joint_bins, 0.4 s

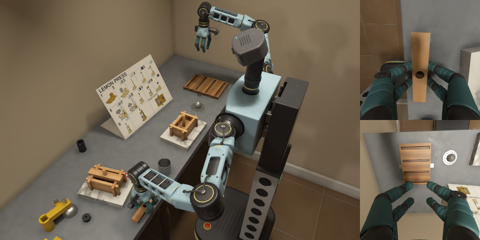R joints 141 65 -126 83 -72 103 105, 463 -428 285, 0 0 -100, 2 100 0, 26, tips 18 -21 131, 19 21 130, -19 21 131, -19 -20 131. L joints 90 109 -107 122 -99 75 14, 299 463 21, 0 0 -100, 100 1 0, 24, tips 19 20 130, 19 -20 131, -19 -21 131, -19 20 131. Torso joints 662. Base. Camera -170 977 1113, 37 -65 -67, -88 -48 -1

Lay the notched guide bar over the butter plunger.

128 128 128 128 128 128 128 58 128 128 128 128 128 128 128 128 128 128 128 128 143 135 143 135 138 156 125 21 128 128 128 128 128 128 128 128 128 128 128 128 127 128 128 128
